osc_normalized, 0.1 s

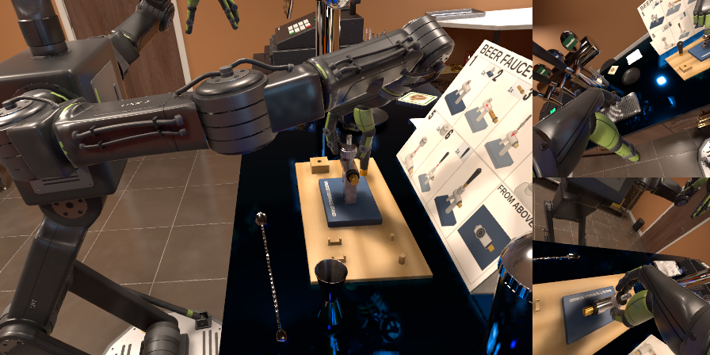R 545 -160 1076, 0 1 -100, -61 79 1, 32, tips 15 23 124, 24 70 125, 6 70 125, -10 40 66, -22 39 60. L 322 261 1250, 0 0 -100, -100 0 0, 96, tips 15 12 123, 21 -106 124, 4 -106 125, -13 -107 122, -28 -104 102. Base. Camera 329 -750 1406, 8 85 -53, 99 -14 -8

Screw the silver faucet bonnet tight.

[-0.001, 0.007, 0.001, 0.003, -0.002, 0.042, 0.33, 0.000, 0.000, 0.000, 0.000, 0.000, 0.000, 0.000, 0.000, 0.000, 0.000, 0.000, 0.000, 0.000, 0.000, 0.000, 0.000, 0.007, -0.002, 0.000, 0.000, 0.000, -1.00, 0.000, 0.000, 0.000, 0.000, 0.000, 0.000, 0.000, 0.000, 0.000, 0.000, 0.000, 0.000, 0.000, 0.000, 0.000, 0.000, 0.000, 0.000]
